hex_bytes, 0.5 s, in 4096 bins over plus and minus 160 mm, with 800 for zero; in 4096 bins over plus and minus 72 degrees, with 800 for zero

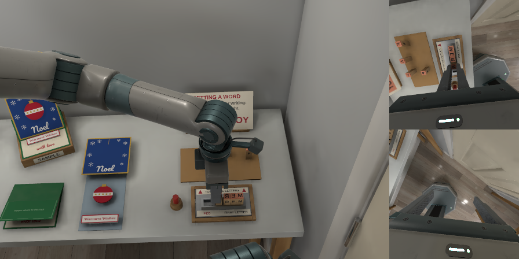R 35 779 217, 0 100 0, 46 0 -89, 128. L 18 945 604, 0 100 0, 2 0 -100, 15. Base. Camera 1007, -3 76 65, 100 3 0

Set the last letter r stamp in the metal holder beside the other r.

8008008008008008000008377FC87A800800800EDD800800800
